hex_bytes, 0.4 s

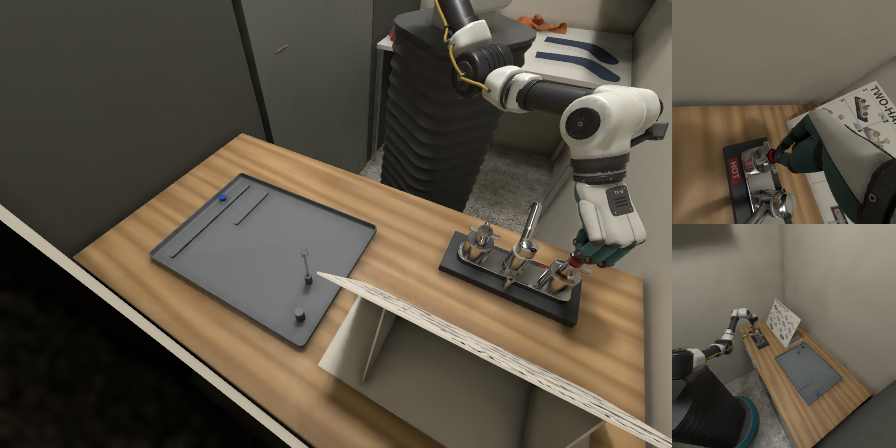R 403 445 294, 0 100 0, 25 0 -97, 0, tips 15 40 125, 17 52 126, 6 43 74, -10 40 66, -21 39 59. Base. Camera 589, -3 76 65, 100 4 0

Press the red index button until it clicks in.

8037FA84C800800800FFF80180C7F680080080080A8027C38008027CA7FB80D7D1800800800
